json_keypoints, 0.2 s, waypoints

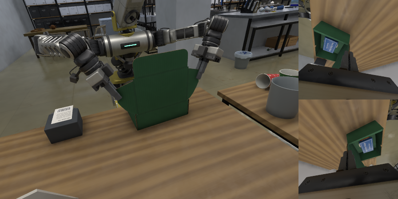R 561 -173 173, 11 46 -88, -97 23 0, 2. L 552 169 173, 13 -45 -88, 96 28 0, 2. Base. Camera 1077 -220 448, -82 26 -51, 35 94 -8
{"right": {"points": [548.0, -228.6, 278.9, 572.0, -175.9, 173.2, 550.2, -170.8, 173.1]}, "left": {"points": [535.9, 223.0, 279.4, 562.3, 172.1, 173.4, 540.9, 165.9, 173.4]}, "base": [0.0, 0.0, 0.000]}

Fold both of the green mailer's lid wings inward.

{"right": {"points": [545.3, -227.6, 278.9, 570.2, -175.6, 173.2, 550.9, -170.3, 173.2]}, "left": {"points": [533.3, 221.9, 279.4, 560.6, 171.7, 173.4, 541.6, 165.4, 173.4]}}
